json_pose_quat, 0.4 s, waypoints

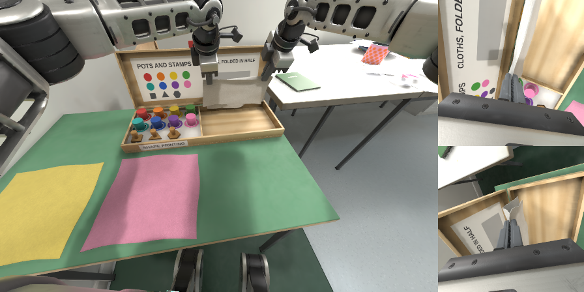R 672 -121 173, 42 14 -89, -88 -19 -44, 2. L 628 75 173, 45 5 -89, -88 -19 -45, 2. Base. Head 4 47. Camera 120 6 386, 68 5 -73, 7 -100 0
{"right": {"position": [0.672, -0.121, 0.173], "rotation": [0.194, -0.760, 0.608, -0.123], "gripper": 0.002}, "left": {"position": [0.628, 0.075, 0.173], "rotation": [0.164, -0.754, 0.616, -0.161], "gripper": 0.002}, "base": [0.000, 0.000, 0.000], "head": [0.070, 0.819]}

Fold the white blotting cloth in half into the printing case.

{"right": {"position": [0.678, -0.121, 0.163], "rotation": [0.196, -0.761, 0.605, -0.127], "gripper": 0.003}, "left": {"position": [0.635, 0.077, 0.164], "rotation": [0.168, -0.753, 0.614, -0.166], "gripper": 0.000}}
